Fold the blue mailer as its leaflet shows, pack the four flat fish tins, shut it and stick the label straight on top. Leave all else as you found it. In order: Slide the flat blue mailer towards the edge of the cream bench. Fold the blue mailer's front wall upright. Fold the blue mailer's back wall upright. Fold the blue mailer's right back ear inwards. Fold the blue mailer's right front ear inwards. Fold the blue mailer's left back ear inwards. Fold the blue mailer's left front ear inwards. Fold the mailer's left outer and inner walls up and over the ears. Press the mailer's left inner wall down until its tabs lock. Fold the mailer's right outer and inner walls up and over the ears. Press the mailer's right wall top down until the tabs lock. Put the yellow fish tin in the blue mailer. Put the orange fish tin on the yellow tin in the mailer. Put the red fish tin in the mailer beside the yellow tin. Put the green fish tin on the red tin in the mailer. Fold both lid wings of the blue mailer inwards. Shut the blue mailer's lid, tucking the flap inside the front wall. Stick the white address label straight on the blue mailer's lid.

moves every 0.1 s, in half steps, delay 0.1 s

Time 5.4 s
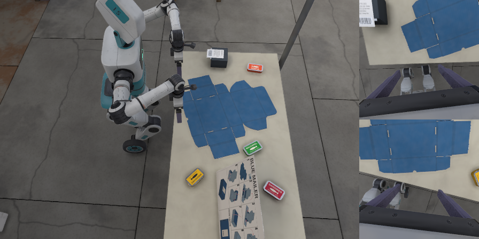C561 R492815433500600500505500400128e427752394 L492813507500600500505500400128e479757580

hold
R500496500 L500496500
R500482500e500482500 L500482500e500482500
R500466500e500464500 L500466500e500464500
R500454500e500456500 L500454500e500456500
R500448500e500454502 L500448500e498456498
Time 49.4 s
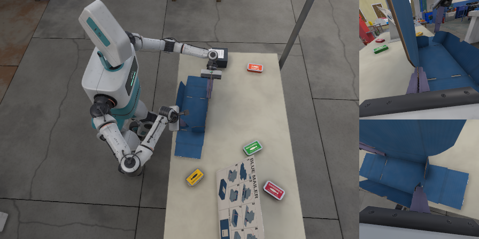C561 R498831420533592521499523403000e442771339 L537845473488545412401501515003e474811555

R506490502476514482500
R506492504474514480526
R508492502474514480500
R506492502478514482500
R504494502486508488500
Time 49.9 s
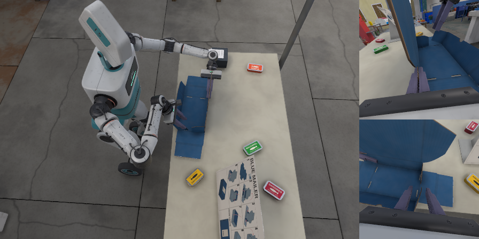C561 R500829421551586495488502401045e455768350 L537845473488545412401501515003e474811555

hold
R500500500500500500500
hold
R502502500500500498503
R512508496500502492500
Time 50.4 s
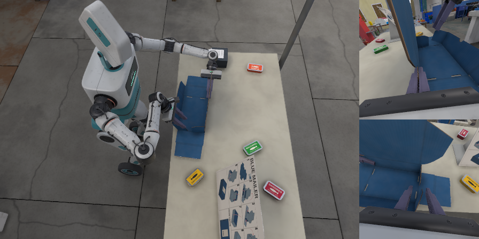C561 R500828421553584493486500401045e456768351 L537845473488545412401501515003e474811555

R520512492498502484504
R524514490496502480500
R524516490496500480500
R522516492496500476500
R518514494496500472500
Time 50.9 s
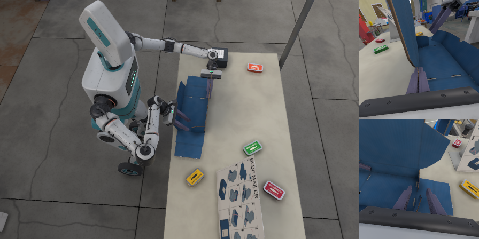C561 R506832418568573490485500401049e456773351 L537845473488545412401501515003e474811555

R516512498496500470500e506524510
R516512500496500470500
R516514498496500470500
R516514496494500470500
R516510498494500470500
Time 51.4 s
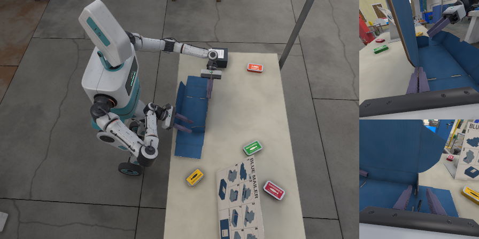C561 R510836417586550487485500401049e458782354 L537845473488545412401501515003e474810555

R514510500496500472495
R508506504498500482500
R504502508500500494495
R504500510500500500495e510498512
R502500508
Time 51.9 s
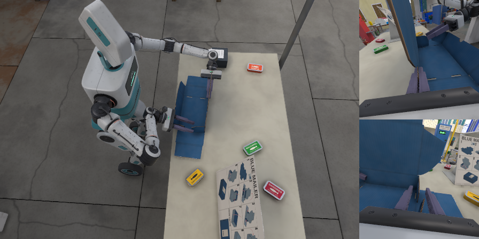C561 R512837419592537486485500401039e459787358 L537845473488545412401501515003e474810555

R502500504500500500495
hold
R500500502500500500495
hold
R500502500500500500495
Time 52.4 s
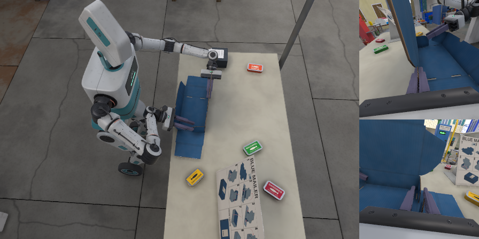C561 R513837419592537486485500401029e460787359 L537845473488545412401501515003e474810555

hold
R502502500500500500495
hold
R500500500500500502495
hold
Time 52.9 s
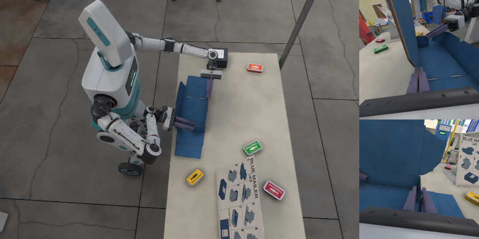C561 R513838419592538486485500401014e460787358 L537845473488545412401501515003e474810555

R500500500500500500496
hold
R502500500500500500497
hold
R502500500500500500497
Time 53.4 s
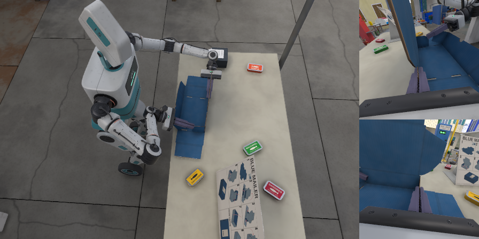C561 R513837419592538486485500401003e460787358 L537845473488545412401501515003e474811555

hold
hold
R500500500500500500504
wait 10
R506512498502500514500
R514526498504500528500
R516536498504502534500e500472488
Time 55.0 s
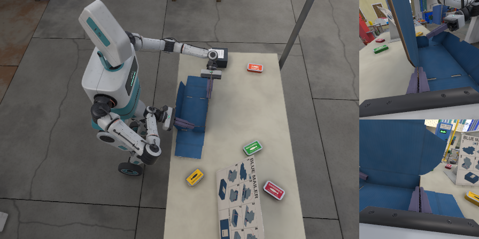C561 R513838419590542487486500401003e459785356 L538845473488545412401501514003e474811555

R516542496505502538504
R516540496506502536500
R512546496505504538500
R510548496505504538500
R510548496504504534500
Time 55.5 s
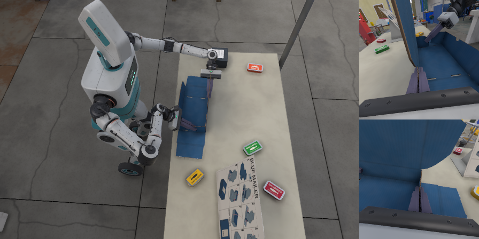C561 R516846419572568490487500401003e458779354 L538845474489545411401502514003e474811555

R506544496504504524500
R504540496502504516500
R502534496
hold
hold
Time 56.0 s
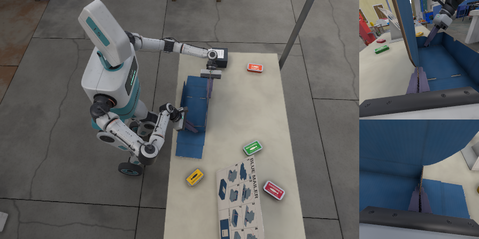C561 R517850419562578491486500401003e458779354 L538845474489545411401502514003e474811555

R500520496500502502490
R500516498 L496508496502500504522
R500514498
hold
hold
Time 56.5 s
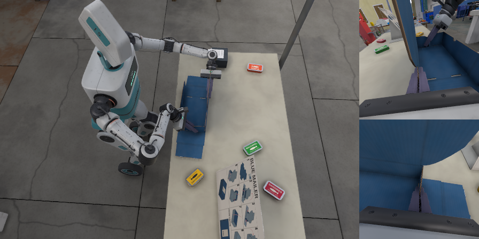C561 R517850419562578492486500401003e458779354 L538845474489545411401502514003e474811556

hold
hold
L502500500
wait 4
L502502500
hold
hold
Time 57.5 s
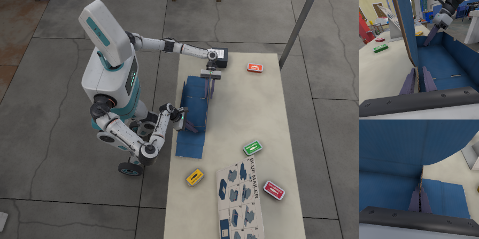C561 R517850419562578492486500401003e458779354 L537846473488545412401501514025e474811555

hold
L508498532516500498500
L511494566532500494500
L513492578538500495500
L513494578538500495500
L513492578536500494500
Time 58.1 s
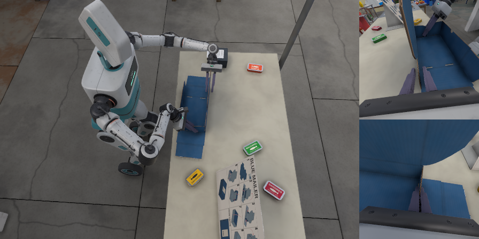C561 R517850419562578492486500401003e458779354 L540844489491568427401502514025e475802562

L515492574536498496484
L523498554530490504500
L530504528522482512475
L528512492508478516500
L519516460496474514500
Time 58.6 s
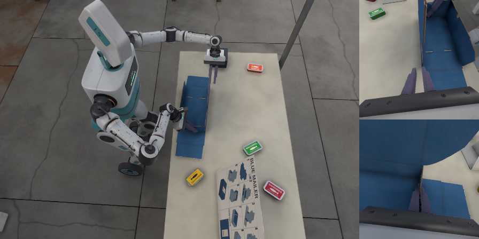C561 R517850419562578492486500401003e458779354 L546844500493582443400493502000e479795561

L499518456490468512500
L478514464488466510500e464526536
L462512482490466508500e449520555
L454510491492466510500
L454508491494464510500
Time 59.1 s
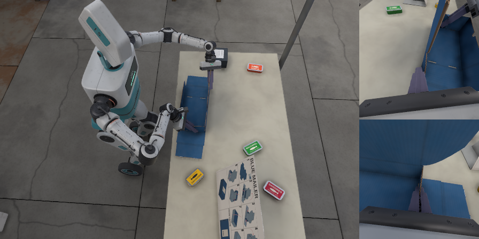C561 R517850419562578492486500401003e458779354 L539847493505577436406483471000e469801570

L456506485496464510500
L460504481498466512500
L466502478500466512500
L472502472502464510500
L474502466502464510500
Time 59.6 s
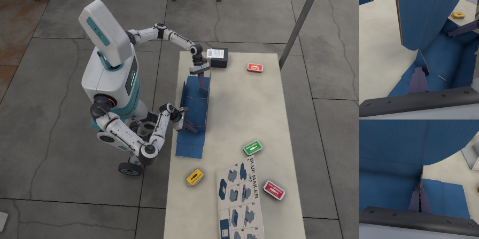C561 R517850419562578492486500401003e458779354 L529848487521577440423475441000e460801579

L483502462504466512500
L489502456506466512500
L499502446506466510500
L511500446506468510500
L523498446508474510500
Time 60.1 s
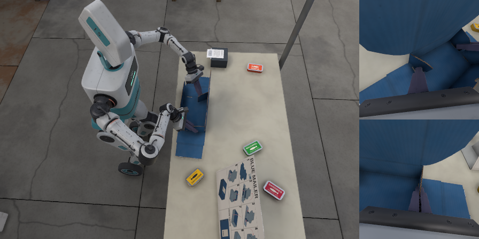C561 R517850419562578492486500401003e458779354 L527848475531583453449473418000e467806569

L529500452510478508500
L520500472506488504500
hold
L504500502500500500500
L502502500
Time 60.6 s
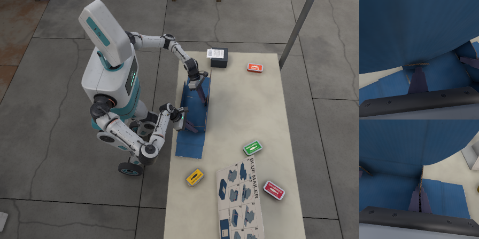C561 R517850419561578491485500401003e458779354 L531848468532586460459475412000e474807559

L498500504
L480484532502498506500
L463464560502496510500
L463446566502496512500
L465440562504496516500
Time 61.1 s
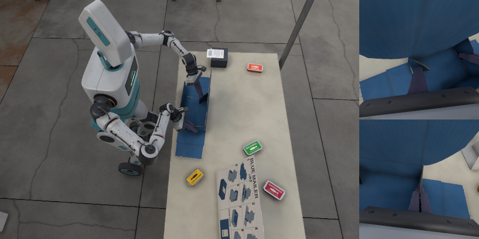C561 R517850419561578491485500401003e458779354 L524840479528588462462474411000e471802567

L453448559506496520500
L437460561506496522500
L427470563504496522500e471462548
L423478561504496522500
L417492549504498518500
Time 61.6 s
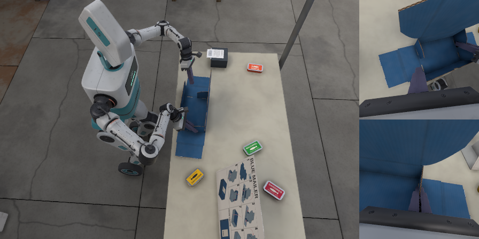C561 R517850419561578491485500401003e458779354 L507829496513593467471471409000e464793580

L416510535502500512500
L430532517502500506500
L450554501
L482570490500500500500
L512574484
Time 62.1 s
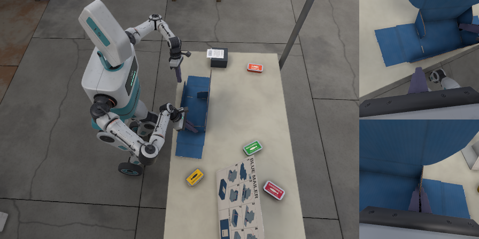C561 R517850419561578491486500401003e459779354 L491840499509594468473471408000e454792587

L546552489
L568526493
L572508479
L567500461
L549498443
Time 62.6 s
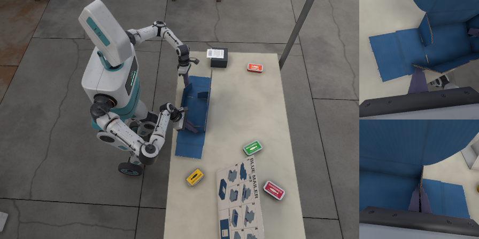C561 R517850419561578490484500401003e459779355 L507847493508594468473471408000e463800577

L531498432
L507498428
L487500430
L471502440
L467500460
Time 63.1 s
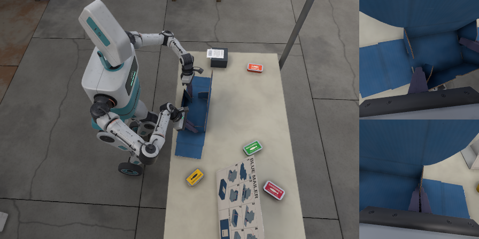C561 R517850419561578490485500401003e459779355 L507847475509594468473472408000e473805563

L498484502
L533464540
L543444555
L533436548
L518460528
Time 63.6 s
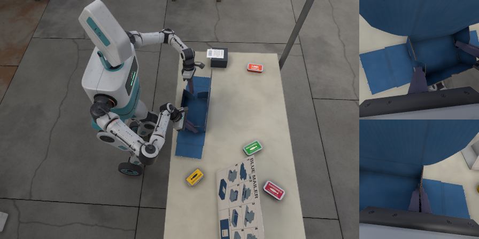C561 R517850419561578491485500401003e459779355 L513835483509594468473471408000e474799567

hold
L502500500
hold
hold
R500514498500500502504 L515504538486494502500
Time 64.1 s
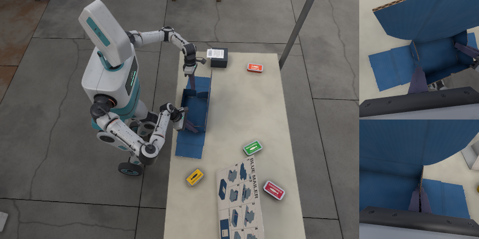C561 R517850419561578491485500401003e459779355 L513834484509594468473471408000e474798567

R500514498502500502500 L529508578472490502500
L531510594466488504500e411482589
R500514498504500500500e496498494 L531508590468488504500
Re496498494 L535506588468488502500
R500514498504500500500 L533508588468490502500
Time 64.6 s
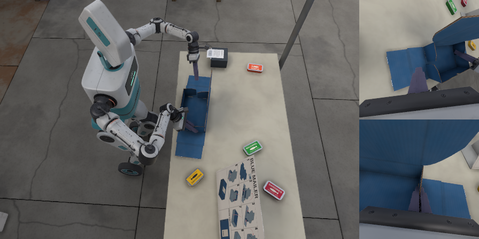C561 R517850419562578492485502401003e458778354 L522836508511581442484444419000e452794587

R500514498510500500500 L529520586468492504500
R500514498516500500500 L523534576468492504500
R498512498520500498500 L515548558470496504500
R498512496524498498500 L510556536472500504500
R498512498522498498500 L502548492482500504500
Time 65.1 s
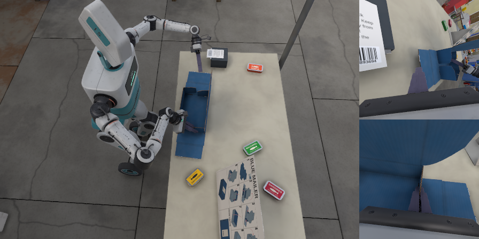C561 R517850419563577504485517403003e451779347 L527846526512560421490422439000e445798589

R498512498516500498500 L495532454492500502500
L491514434
L491502434500500500500
L495498458
hold
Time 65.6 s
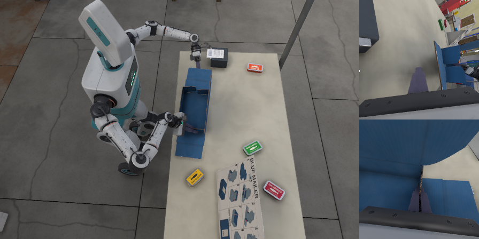C561 R517850418564576509485523404003e448780344 L525849513512557419491419442000e445803587

hold
hold
R500514502488500504490 L500484494502500500500
R500514502474500506500 L498468488504500500500
R500514502470500506500e549490547 L500462486506500500500
R500514502474500506500 L498460480506500498510
